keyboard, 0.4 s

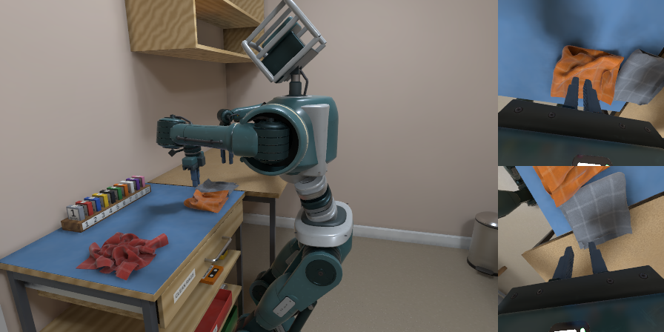R -108 361 1377, 1 100 0, -89 1 45, 28. L -227 403 1197, 3 100 7, 27 -7 96, 10. Base. Camera 1303, -1 27 96, 100 2 0

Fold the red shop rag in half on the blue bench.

B -1 50 0.3
